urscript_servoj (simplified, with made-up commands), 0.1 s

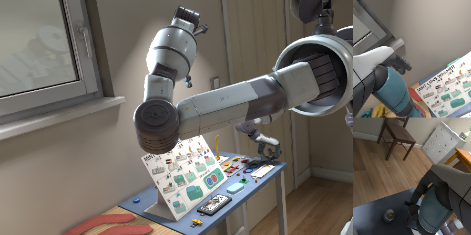R joints 83 50 -103 104 82 -103 -159, 475 -317 23, -4 -3 -100, -79 -62 5, 0, tips 25 44 133, 27 68 136, 9 54 82. L joints 86 61 -34 131 74 -109 55, 535 272 560, 0 0 -100, -100 0 0, 119, tips 22 14 152, 30 -130 154, 6 -130 154. Torso joints 533. Base. Camera -348 1169 740, 69 -69 -24, -72 -68 -14
right: servoj([1.4474, 0.8649, -1.8004, 1.8165, 1.4384, -1.7955, -2.7688])
right: rq_move(255)
right: set_thumb([0.025, 0.044, 0.133])
right: set_index([0.027, 0.068, 0.136])
right: set_middle([0.009, 0.054, 0.082])
left: servoj([1.5055, 1.0560, -0.5906, 2.2780, 1.2928, -1.8946, 0.9560])
left: rq_move(0)
left: set_thumb([0.022, 0.014, 0.152])
left: set_index([0.030, -0.130, 0.154])
left: set_middle([0.006, -0.130, 0.154])
set_torso([0.533])
set_base([0.000, 0.000, 0.0000])

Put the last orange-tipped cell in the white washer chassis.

right: servoj([1.4411, 0.8324, -1.7521, 1.7734, 1.5943, -1.7732, -2.5629])
right: set_thumb([0.025, 0.047, 0.132])
right: set_index([0.028, 0.064, 0.134])
right: set_middle([0.009, 0.054, 0.079])
left: servoj([1.5090, 1.0558, -0.5891, 2.2775, 1.2940, -1.8961, 0.9556])
set_torso([0.532])
